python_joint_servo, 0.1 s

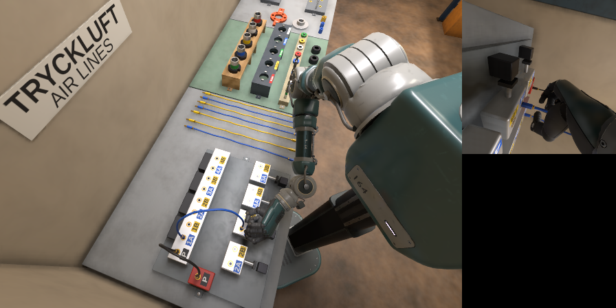R joints -27 41 -55 115 -91 -46 36, 270 -86 98, 84 -34 -43, 41 90 10, 9, tips 18 31 107, 18 66 109, 6 43 73, -10 40 67, -21 39 59. Torso joints 909. Base. Camera 366 25 821, -18 -45 -88, -94 35 2
arm.servo_j([-0.469, 0.724, -0.963, 2.014, -1.583, -0.807, 0.633])
arm.gripper.move(0.009)
arm.move_thumb(0.018, 0.031, 0.107)
arm.move_index(0.018, 0.066, 0.109)
arm.move_middle(0.006, 0.043, 0.073)
arm.move_ring(-0.010, 0.040, 0.067)
arm.move_little(-0.021, 0.039, 0.059)
torso.move(0.909)
base.move(0.000, 0.000, 0.000)

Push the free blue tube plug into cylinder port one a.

arm.servo_j([-0.530, 0.773, -0.960, 2.090, -1.523, -0.809, 0.594])
arm.gripper.move(0.007)
arm.move_thumb(0.018, 0.031, 0.106)
arm.move_index(0.018, 0.064, 0.108)
arm.move_middle(0.006, 0.043, 0.075)
arm.move_ring(-0.010, 0.040, 0.068)
